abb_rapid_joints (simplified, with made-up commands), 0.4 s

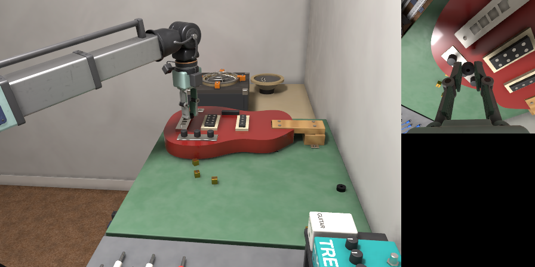R joints 40 96 160 162 0 -96 -94, 643 -503 120, 0 0 -100, 81 -59 0, 20. Torso joints 621. Base. Camera -322 -708 526, 88 16 -44, 16 -99 -5
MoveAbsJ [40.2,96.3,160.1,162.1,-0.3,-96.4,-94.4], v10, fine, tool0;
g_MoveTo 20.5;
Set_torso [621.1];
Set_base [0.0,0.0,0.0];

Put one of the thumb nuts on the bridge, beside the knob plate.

MoveAbsJ [37.4,94.7,156.0,157.9,-0.2,-94.9,-94.7], v150, fine, tool0;
g_MoveTo 0.0;
